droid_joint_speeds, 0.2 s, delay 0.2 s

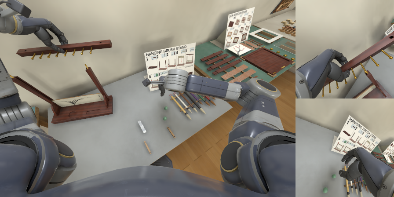R joints 35 77 -87 118 43 -93 79, 442 -79 220, -1 0 -100, 100 0 -1, 28, tips 15 25 125, 24 68 126, 6 68 126, -10 40 66, -22 39 60. L joints 57 76 -29 95 60 -102 14, 512 363 439, 18 -10 -98, -98 -2 -18, 19, tips 15 -29 124, 24 -64 125, 6 -64 125, -10 -42 56, -22 -42 51. Torso joints 568. Base. Head 0 57. Camera 103 2 675, 54 0 -84, 0 -100 0

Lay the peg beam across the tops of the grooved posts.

[0.00, 0.01, 0.01, 0.00, 0.01, -0.01, -0.01, 0.71, 0.000, 0.000, 0.000, 0.000, 0.000, 0.000, 0.000, 0.000, 0.000, 0.000, 0.000, 0.000, 0.000, 0.000, 0.000, 0.34, 0.04, -0.18, -0.21, -0.06, -0.03, -0.23, 0.95, 0.000, 0.000, 0.000, 0.000, 0.000, 0.000, 0.000, 0.000, 0.000, 0.000, 0.000, 0.000, 0.000, 0.000, 0.000, -0.005, 0.000, 0.000, 0.00, 0.00, 0.00]
